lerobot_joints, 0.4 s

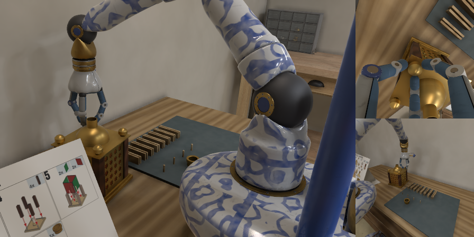R joints 24 45 41 89 -34 59 -158, 576 24 169, 0 -1 -100, -100 -8 0, 29, tips 0 -22 146, 19 11 147, -19 11 146. Torso joints 576. Base. Camera -61 612 542, 46 -80 -39, -85 -52 6
{"j1.pos": 24.4, "j2.pos": 45.2, "j3.pos": 41.2, "j4.pos": 89.1, "j5.pos": -33.7, "j6.pos": 58.6, "j7.pos": -158.2, "grip.pos": 20, "thumb_x.pos": 0.0, "thumb_y.pos": -22.3, "thumb_z.pos": 146.1, "index_x.pos": 19.4, "index_y.pos": 11.0, "index_z.pos": 146.6, "middle_x.pos": -19.3, "middle_y.pos": 11.0, "middle_z.pos": 146.2, "t1.pos": 576.1, "forward.pos": 0.0, "left.pos": 0.0, "turn_left.pos": 0.0}

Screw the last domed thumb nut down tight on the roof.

{"j1.pos": 23.2, "j2.pos": 44.5, "j3.pos": 39.2, "j4.pos": 89.1, "j5.pos": -32.0, "j6.pos": 58.0, "j7.pos": -150.7, "grip.pos": 14, "thumb_x.pos": 0.0, "thumb_y.pos": -18.3, "thumb_z.pos": 146.1, "index_x.pos": 15.4, "index_y.pos": 9.0, "index_z.pos": 146.6, "middle_x.pos": -16.3, "middle_y.pos": 9.0, "middle_z.pos": 146.1, "t1.pos": 576.1, "forward.pos": 0.0, "left.pos": -0.1, "turn_left.pos": 0.0}
